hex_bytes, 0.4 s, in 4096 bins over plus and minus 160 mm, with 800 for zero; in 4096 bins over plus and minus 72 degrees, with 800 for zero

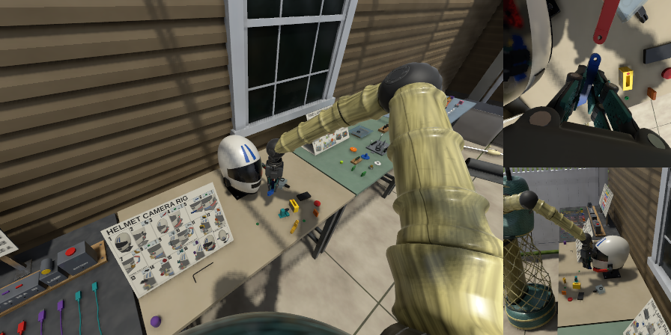R 107 718 705, 0 100 0, 99 -1 -15, 14. Base. Head -15 40. Camera 1684, 0 64 76, 100 0 0

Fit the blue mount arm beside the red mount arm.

83F7EE8067FB7F9805FF7800800800800800
